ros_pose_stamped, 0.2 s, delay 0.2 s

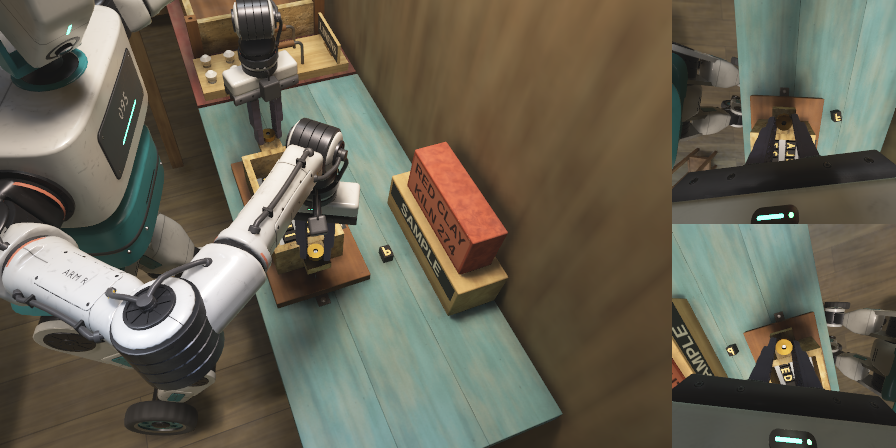R 440 -140 112, 0 0 -100, -99 12 0, 29. L 347 144 112, 0 0 -100, 87 49 0, 29. Base. Camera 437 -598 845, 4 57 -82, 100 -4 3
right_pose: {position: {x: 0.4400, y: -0.1397, z: 0.1121}, orientation: {x: 0.662, y: -0.750, z: -0.002, w: 0.001}}
right_gripper: {position: 0.0289}
left_pose: {position: {x: 0.3472, y: 0.1439, z: 0.1123}, orientation: {x: 0.507, y: 0.862, z: 0.001, w: 0.002}}
left_gripper: {position: 0.0290}
base: {forward: 0.0000, left: 0.0000, turn_left: 0.000}

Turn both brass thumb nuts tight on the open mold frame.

right_pose: {position: {x: 0.4400, y: -0.1397, z: 0.1121}, orientation: {x: 0.675, y: -0.738, z: -0.001, w: 0.001}}
right_gripper: {position: 0.0389}
left_pose: {position: {x: 0.3473, y: 0.1440, z: 0.1123}, orientation: {x: 0.488, y: 0.873, z: 0.001, w: 0.002}}
left_gripper: {position: 0.0390}
